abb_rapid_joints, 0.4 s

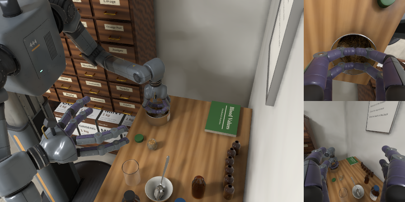R joints 0 22 36 117 -74 87 -144, 510 -285 511, 50 86 -7, 87 -50 5, 151, tips 22 -87 176, 22 87 176, -22 87 176, -22 -87 176. L joints -2 27 -22 119 25 -105 45, 485 227 51, 0 0 -100, -98 -22 1, 0, tips 22 8 156, 22 -6 156, -22 -7 156, -22 7 156. Torso joints 856. Camera 848 -765 1094, -27 68 -68, 95 31 -6
T_ROB_R: MoveAbsJ [0.3,22.4,36.2,116.9,-74.2,87.5,-144.0], vmax, fine, tool0;
T_ROB_R: g_MoveTo 151.3;
T_ROB_R: Set_thumb [22.1,-87.4,176.0];
T_ROB_R: Set_index [22.1,87.2,176.1];
T_ROB_R: Set_middle [-22.1,87.2,176.1];
T_ROB_R: Set_ring [-22.1,-87.2,176.1];
T_ROB_L: MoveAbsJ [-1.7,27.0,-22.5,119.0,25.3,-105.0,45.2], vmax, fine, tool0;
T_ROB_L: g_MoveTo 0.0;
T_ROB_L: Set_thumb [22.1,8.1,155.8];
T_ROB_L: Set_index [22.1,-6.1,155.8];
T_ROB_L: Set_middle [-22.1,-7.3,156.1];
T_ROB_L: Set_ring [-22.1,7.5,156.0];
Set_torso [855.9];

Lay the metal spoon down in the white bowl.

T_ROB_L: g_MoveTo 16.5;
T_ROB_L: Set_thumb [22.1,18.4,156.5];
T_ROB_L: Set_index [22.1,-18.0,155.7];
T_ROB_L: Set_middle [-22.1,-17.8,156.1];
T_ROB_L: Set_ring [-22.1,18.0,156.1];
